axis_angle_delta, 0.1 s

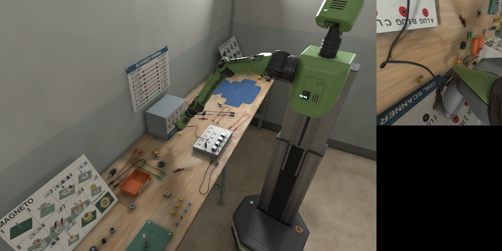R 157 -711 99, -21 -80 -56, 84 15 -53, 1, tips 18 35 107, 20 57 108, 7 45 62, -10 43 55. Base. Camera 1107 136 1059, -62 -50 -61, -61 79 -1

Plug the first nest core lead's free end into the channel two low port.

position: 0.2 -0.4 0.0; rotation: -0.10 -1.00 0.00 0.7; gripper: 0.0; thumb: 0.1 0.9 -0.5; index: 0.1 -0.9 -0.6; middle: 0.0 0.0 0.0; ring: 0.0 0.0 0.0
base: 0.0 0.0 0.0
